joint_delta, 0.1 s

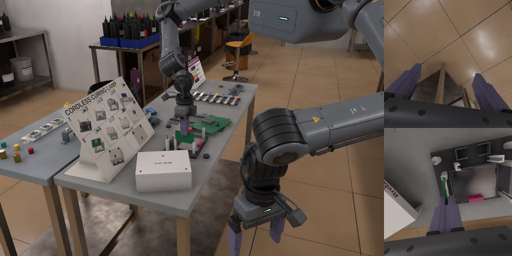R joints 57 51 -105 114 -58 -35 10, 280 -230 106, 0 0 -100, -68 -73 0, 4. L joints 21 59 -32 92 -83 -29 14, 400 430 167, 0 0 -100, 100 0 0, 94. Torso joints 613. Base. Camera 739 842 693, -37 -82 -44, -91 42 0

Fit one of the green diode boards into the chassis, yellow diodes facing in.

R495497499492508499492496 L500500500500500501500500
